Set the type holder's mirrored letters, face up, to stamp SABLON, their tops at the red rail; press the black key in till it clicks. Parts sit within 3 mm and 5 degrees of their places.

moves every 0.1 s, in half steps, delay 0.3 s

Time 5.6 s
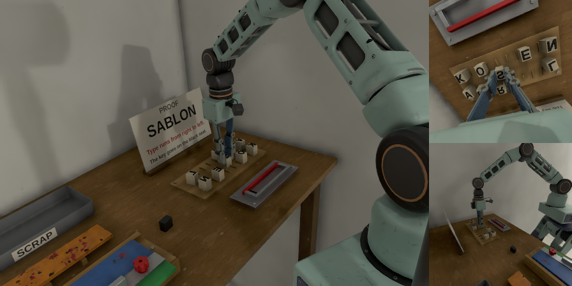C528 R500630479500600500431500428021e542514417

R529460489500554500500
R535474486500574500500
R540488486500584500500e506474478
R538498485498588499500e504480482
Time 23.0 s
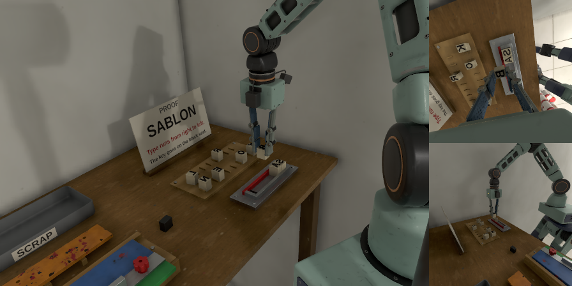C528 R528617458500600502578501437027e571494402

hold
R500504500
R500500500
hold
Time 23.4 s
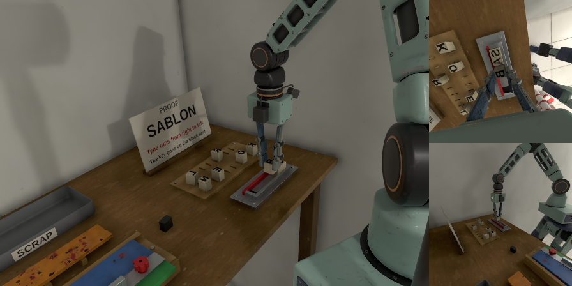C528 R529624455500600500578500438027e571496405

hold
R501504503
R505508504
R503510504
R502510501
R502514501502500501500
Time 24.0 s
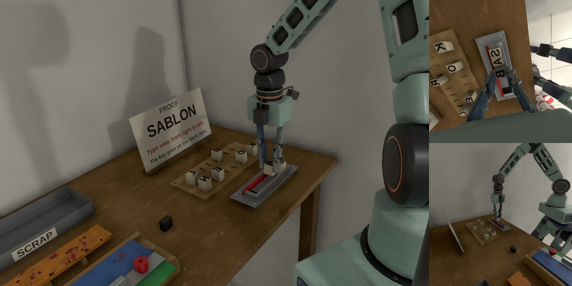C528 R529625456500600500578500438027e571497406

R501516503
R501512503
R500508500
R500504500
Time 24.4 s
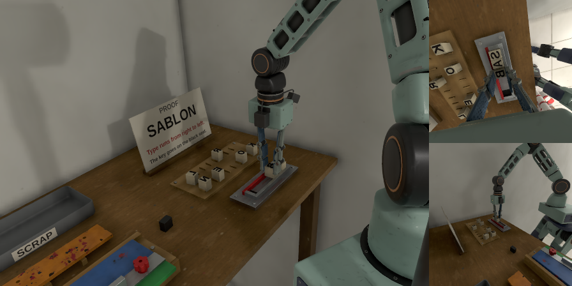C528 R530628456500600501578501438027e571498407

hold
hold
R500502500499500502510
R500502500500500500509
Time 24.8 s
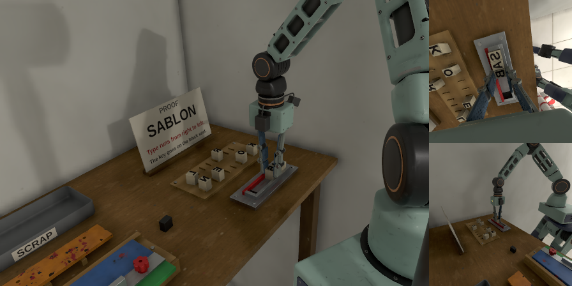C528 R530629456500600501578500438027e571498408

hold
R498500499500500500500
R500490500
R502476501
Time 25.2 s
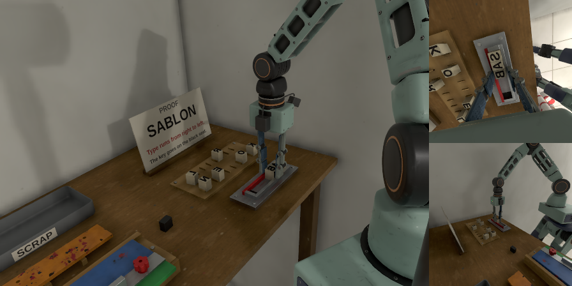C528 R530630456500600500578500438036e571498408

R493456501
R482434500
R457438502500496500500
R423468504500492500500
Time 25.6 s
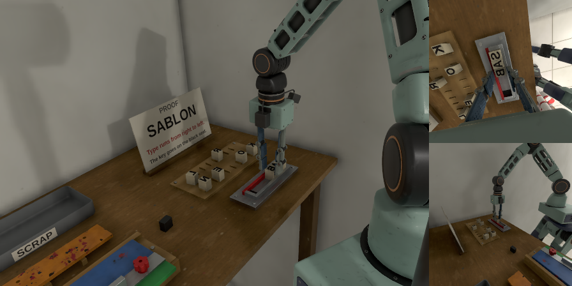C528 R529624456499600500578501438036e571496405

R401494504498488499500
R395502503498486499500
R395500502500486500500
R396500504502486501500
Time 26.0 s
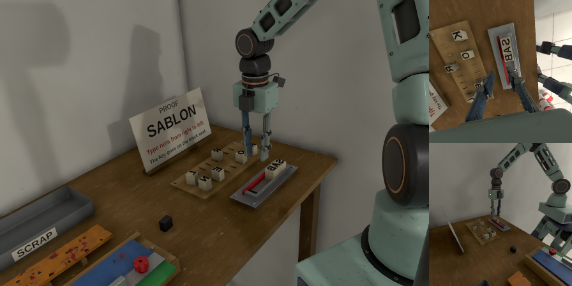C528 R514616457500600500582500442036e565496405

R394500505502486501500
R396502504500488500500
R411510502500490500500
R433526502502494501500
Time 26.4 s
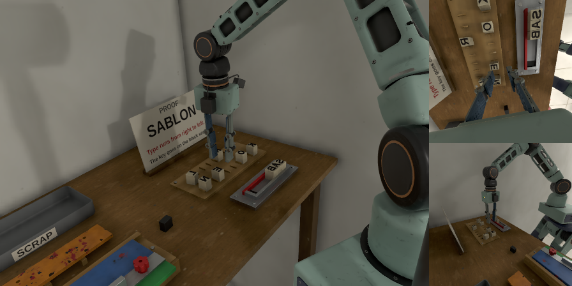C528 R491616457500600500587500451036e552503411

R462532502501496503500
R484530501
R499520502
hold
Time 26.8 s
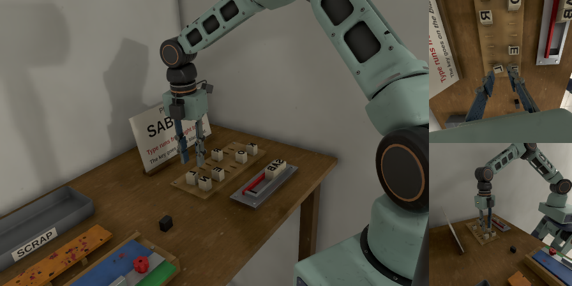C528 R476620458500600500590499456036e542512415

R500500500
hold
hold
R500512500500500500497
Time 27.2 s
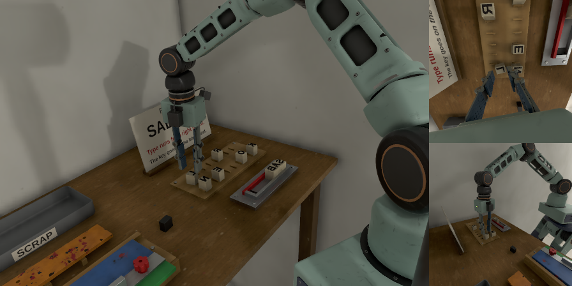C528 R476623458500600500590500456036e542513416

R500522500
R498530499
R498528499
R500522500
R500512500
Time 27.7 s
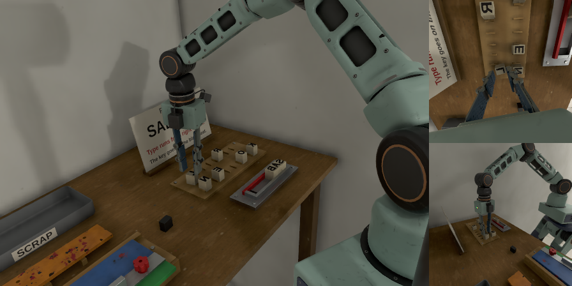C528 R476626458500600500590500456033e541514417

hold
hold
R500500500500500500467
hold
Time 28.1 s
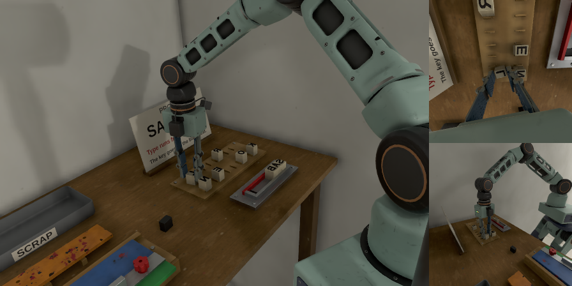C528 R476630458500600500590500456033e540516418

hold
hold
hold
hold
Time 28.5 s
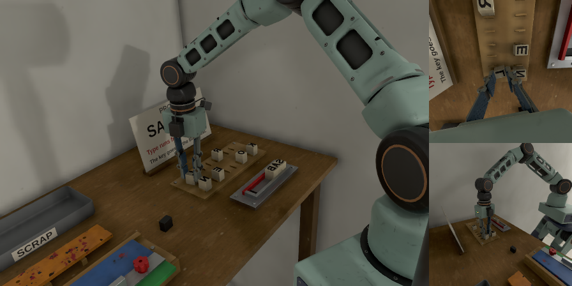C528 R476630458500600500590500456028e540516418

hold
hold
R500486500
R502466501
R507438499
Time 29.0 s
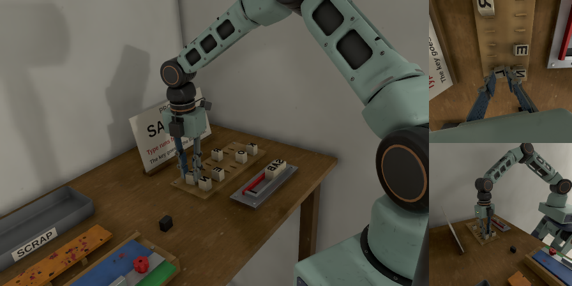C528 R476630458500600500590500456027e540516418

R520424496500502500500
R554444492500506500500e548454478
R585476489500510500500e562454481
R602494486498514499500
